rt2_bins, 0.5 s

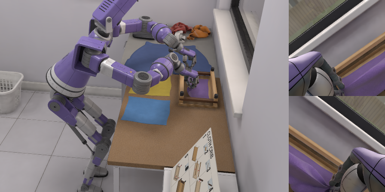R 639 -42 96, 22 0 -97, 97 0 22, 0, tips 14 31 123, 23 44 124, 7 45 124, -10 43 55. L 627 159 118, 23 0 -97, -97 0 -23, 0, tips 16 -32 123, 23 -46 124, 6 -44 123, -11 -44 56. Base. Camera 502 -1955 1209, -7 84 -53, 99 10 3

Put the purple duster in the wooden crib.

0 123 128 123 128 130 128 255 128 128 128 128 128 128 128 128 128 128 128 128 123 128 124 129 130 128 255 128 128 128 128 128 128 128 128 128 128 128 128 128 128 128
